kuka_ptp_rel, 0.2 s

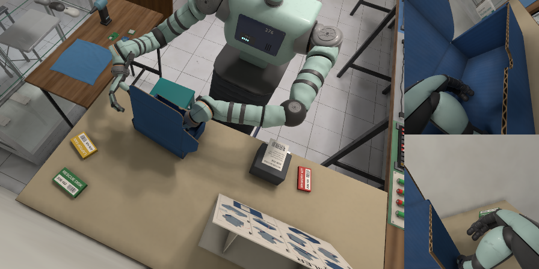R joints 24 40 11 102 87 -66 65, 571 -295 138, 28 85 -45, 95 -32 0, 35, tips 10 18 104, 17 66 105, 3 67 105. L joints 85 21 -79 78 75 -54 50, 520 -121 14, -2 -3 -100, -65 76 -1, 66, tips 12 1 104, 18 -78 105, 3 -77 104. Torso joints 230. Base. Camera 929 127 905, -45 -15 -88, -47 88 9

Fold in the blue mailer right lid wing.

R: PTP_REL {A1 2.52, A2 0.61, A3 -3.05, A4 1.10, A5 -0.94, A6 -2.18, A7 2.88}
R: GRIP(29.9)
R: SET_thumb({thumb_x 0.0, thumb_y 2.4, thumb_z 0.6})
R: SET_index({index_x 0.0, index_y -3.0, index_z 0.0})
R: SET_middle({middle_x 0.0, middle_y -3.0, middle_z 0.0})
L: PTP_REL {A1 -0.02, A2 -0.04, A3 -0.01, A4 -0.09, A5 0.02, A6 0.04, A7 -0.07}
L: GRIP(64.6)
